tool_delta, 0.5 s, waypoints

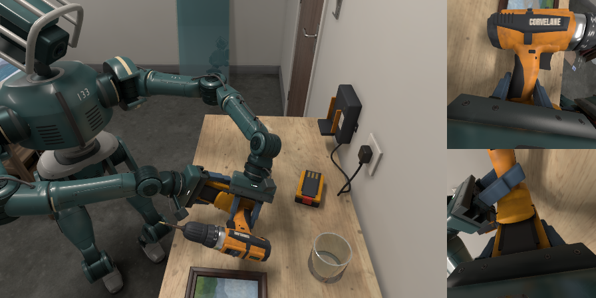R -28 605 530, 82 50 28, -47 87 -18, 72. L 28 625 442, -30 83 -48, -95 -26 15, 43. Camera 695, -2 65 76, 100 3 0

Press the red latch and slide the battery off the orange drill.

R494499482499500499490 L501501497499502500490
